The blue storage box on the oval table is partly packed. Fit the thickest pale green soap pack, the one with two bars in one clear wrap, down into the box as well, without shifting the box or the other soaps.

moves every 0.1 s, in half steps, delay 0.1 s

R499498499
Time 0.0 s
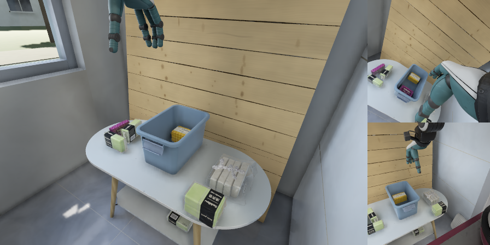C530 R472513362500600500551500586096t515488623i521606624m504606625r487607622e442372308

R504508496
R515524490t500501500i500499500m500499500r500499500
R531544482t500504501i500498501
R545566473t500509502i500495501m500497500r500498500
R552580469500502500500t500501500i500499500m500498500
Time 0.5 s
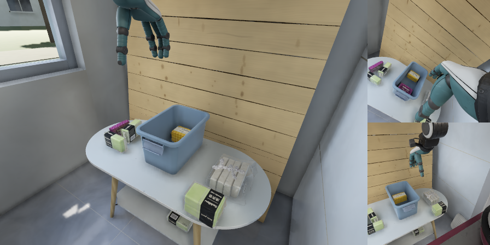C530 R479523359500600500551500586096t515492624i521603625m504605625r487605622e452379314

R553580470t500499500i500499500m500498500r500498500
R553580470i500501500
R554582466t500500501m500498500r500498500
R556582467i500499500m500498500
R554584469i500498500
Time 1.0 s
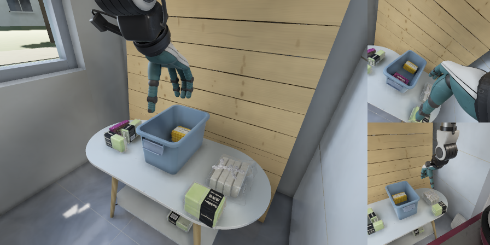C530 R495547350500600500552500585096t515492624i521602625m504602625r488603622e475400323

R550582470501502499500t500503501i500497501r500498500
R550582470t500509502i500494501m500497500r500496500
R550582470500502500500t500503501i500497501m500499500
R550586470t500512502i500493501m500496500
R546586475t500499500i500501500m500498500r500499500
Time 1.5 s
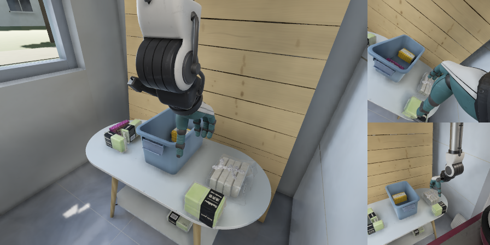C530 R509571342499600500553500585085t515498626i521596626m504600625r488599622e493424323

R543588475t500510501i500495500m500495500r500499500
R535582478t500494499i500504499m500499500
R525570485t500506500i500497500m500497500r500499500e523578502
R515556490t500494498i500502499m500501500r500499500e511562505
R504534496t500502500i500497500m500497500e507540501
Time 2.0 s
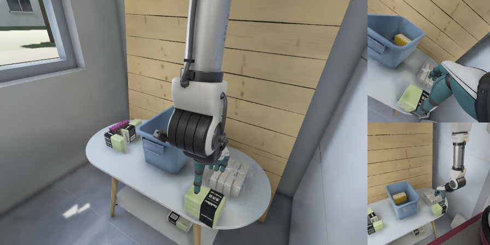C530 R518591338499600500553501585078t515503626i521595626m504596625r488598622e502443322

R501518499t500494498i500502499m500501500
Rt500503500i500498500m500498500
Rt500495499i500502500m500501500
Rt500497499i500502500m500501500
hold
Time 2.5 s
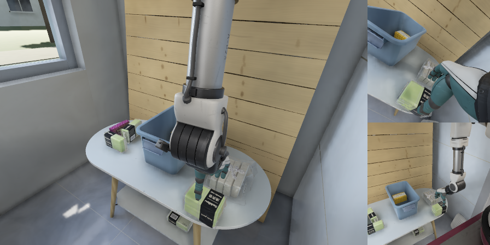C530 R518595337500600500553500585082t515498625i521595626m504596625r488597622e503449322

hold
R497496500
R497494500
R497494500
hold
hold
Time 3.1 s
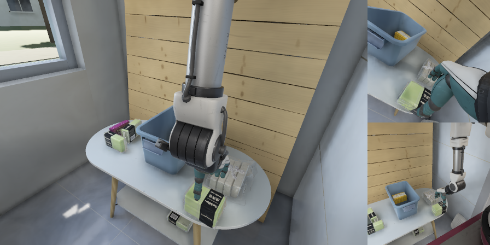C530 R518595337500600500553500585084t515497624i521596626m504596625r488597622e503449322

R497510500t500502500r500499500
R497524500r500498500
R497534500t500506501i500498500m500498500
R497536500t500503500i500496500m500496500r500496500
R497532500t500507500i500498500m500498500r500497500
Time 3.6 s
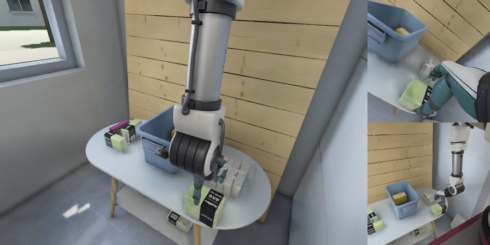C530 R518602337499600500553500585078t515502625i521594626m504595625r488595622e504456322

R500524500t500503500i500497500m500496500r500496500
R499516499i500496500m500496500r500497500
R499510499r500497500
R499504499t500507500i500499500m500499500
Rt500515500i500495501m500497500
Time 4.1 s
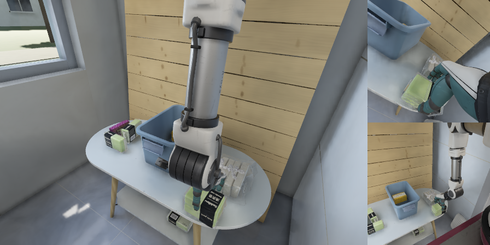C530 R518607337500600500553500585069t515506625i521590626m504590625r488590622e504461322

Rt500502500i500499500m500498500
Rt500497500i500502500m500499500r500495500
Rt500511499i500494500m500496500
Rt502528496i500485500m500492499
Rt503540491i499478498m500488498r500494500
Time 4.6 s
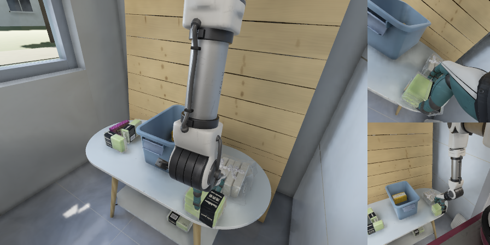C530 R518607337500600500553500585064t515509625i521588626m504588625r488588622e504461322

hold
Rt502539490i499478497m500486498r500493500
hold
Rt501537491i500478498m501487498
Rt500534493i500480499m501488499r501494500
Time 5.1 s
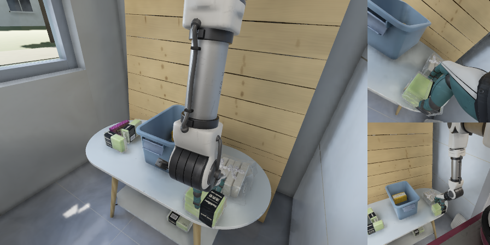C530 R518607337500600500553500585062t516511625i520588625m504588625r487587622e504461322

R500494500t499528495i500484499m501490499r501495500
R499480499t499525496i500486500m500491499
R497462500t498522496i500487499r500496500
R499436501t498521497i500488500m500492499
R500410500t498522497
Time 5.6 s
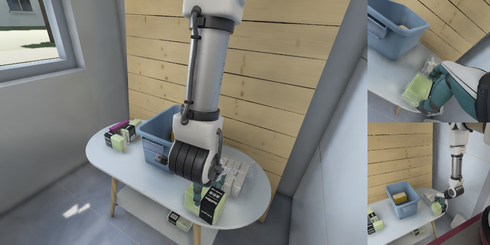C530 R518603337500600500553500585062t516510625i521588625m504588625r487587622e504458322

R500394500t499526496i500487500m501491499
R499392501t500529495i500485499r501495500
R496394507t501533494i500483499m500490499
R492394517t501534493i500482499m500489499
R485404536
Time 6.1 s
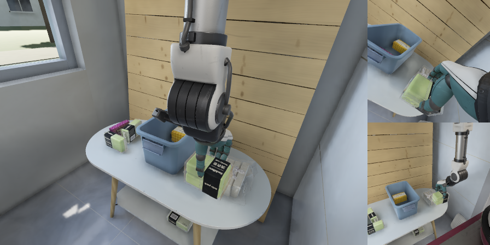C530 R517573339500600500553500585062t515510624i521587626m504587625r488587622e498426319

R482414554
R475436573t502533494i500483499
R471456586
R467474596t501531494i499484499m500490498
R467486596t501529495i499485499m500491499
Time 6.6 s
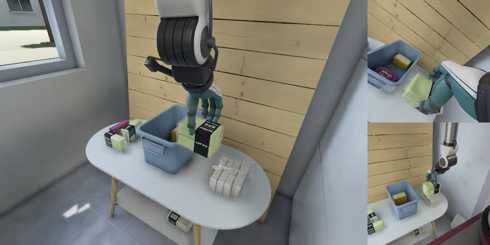C530 R511558360499600500553500585062t515510625i521587626m504587625r488587622e484413326

R467492596t501528495r500496500
R467494596501498499500t501527495i500486499
R466494597
R466496597t500527496
R466500597
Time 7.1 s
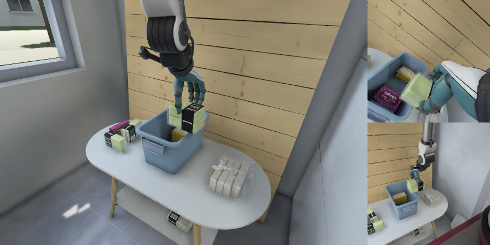C530 R502559387500600500553500585062t515510624i521587625m504587625r488587622e470416339

R468504591
R472510581
R478512564501498499500
R484512543t501529495
R491508524
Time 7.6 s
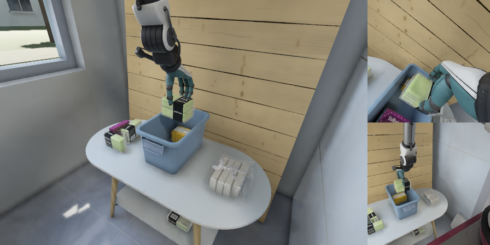C530 R495563407500600500552500585062t515510625i521587625m504587625r488587622e461424349

R496502510t501530495i500485500
R499494501500500500500i500484499
hold
Rt501532494m500490499r500495499
hold
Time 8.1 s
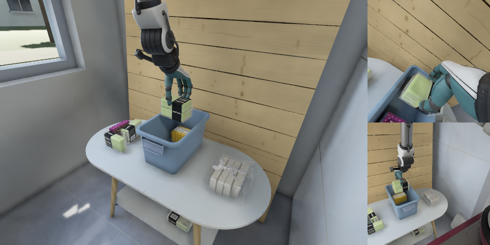C530 R495564408500600500552500586062t515510625i521587626m504587625r488587622e460426349

hold
hold
R501494499
hold
hold
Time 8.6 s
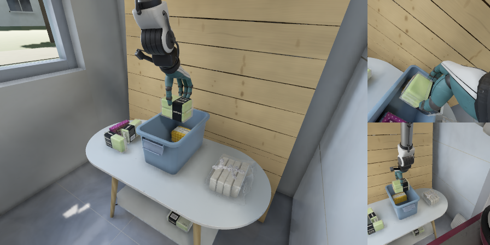C530 R495564408500600500552500585062t515510625i521587626m504587625r487587621e460426349

Rt501531494
hold
R499504499
R499522499
R499546499
R499568499t500530494
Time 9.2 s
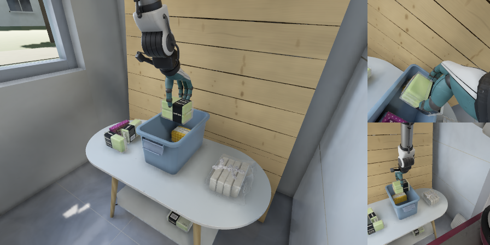C530 R495568408500600500552500586062t515510625i521587626m504587625r487587621e461431351

R499580499
R499580499e498582523
R499576499e496580518
R496576499t500529495i499485499e502580513
R499568499e503574508
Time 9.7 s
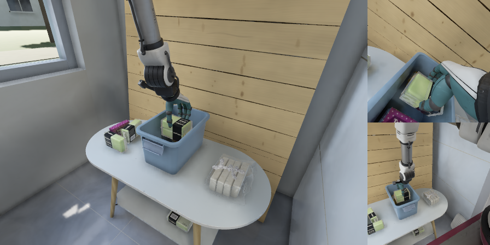C530 R495589408499600500552500586062t515510624i521587626m504587625r487587621e462448355

R497554500t500527496i500486500m501491499e502560504
R499536501
R500520500m501492499
R499512499
R499510499t500531495i499484499m500490499r501495500
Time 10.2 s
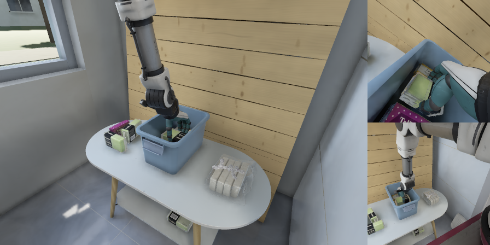C530 R495604408500600500552500586062t515510624i521587626m504587625r487587621e463463356

R499508499t501533494i499483499
Rt501533493m500490498
hold
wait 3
R497494500t501531494i500484499
Rt500530495
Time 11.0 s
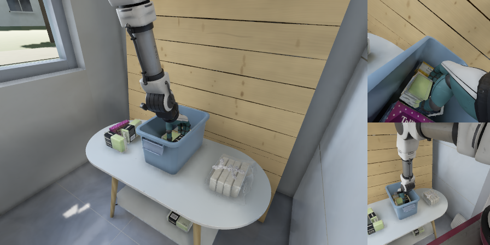C530 R495606408500600500552500586062t515510624i521587626m504587625r488587621e463465356

hold
Rt500528495i500485499m501491499r500495500
hold
R500498500t500521497i500489499m500493499r500496500
Rt500507500i500496500m500498500r500499500
Rt500499500i500501500m500501500r500501500
Rt500497500i500503500m500503500r500503500
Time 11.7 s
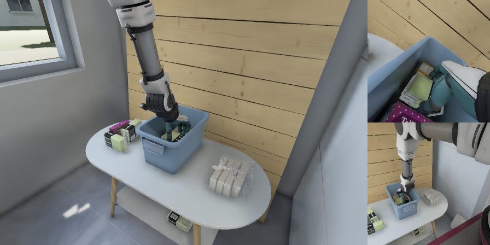C530 R495606408500600500552500586064t515509624i521588625m504588625r488588621e463465356

Rt500497500i500504500m500504500r500504500
hold
R499496499t500495500i500501500m500501500r500499500
R499484499t500496500i500499500m500497500r500498500
R497470500t500491500i500507500m500504500r500506500
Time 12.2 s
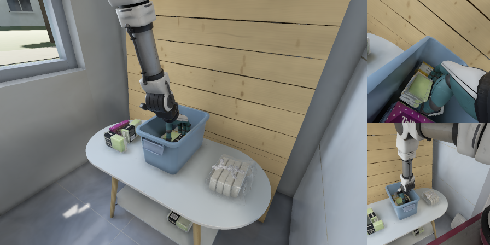C530 R495605408500600500552500586073t515503624i521591626m504591625r488590621e463464356

R499456501t500490500i500508500m500508500r500510500
R499444499
R499424499t500497500
R497406497
R493400490
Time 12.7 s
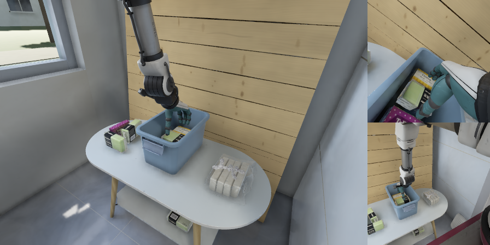C530 R494588408500600500552500586090t515494625i521599626m504599625r488600621e462447355

R488404480
R485420478
R485436478
R488456480
R493472487
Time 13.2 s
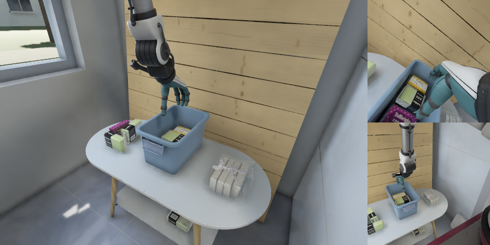C530 R492569403500600501552500586090t515494625i521599626m504599625r488600621e459429351

R494484494
hold
hold
hold
hold
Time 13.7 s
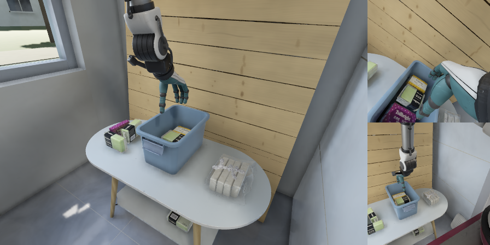C530 R491567402500600500552500586090t515494625i521599626m504599625r488600621e459426350

hold
hold
hold
hold
hold
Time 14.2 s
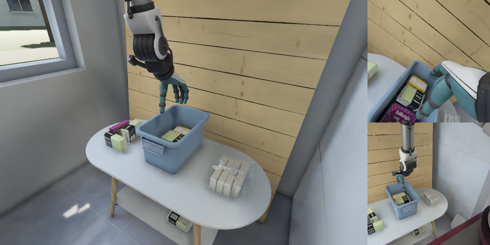C530 R491567402500600500552500586090t515494625i521599626m504599625r488600621e459426350

done
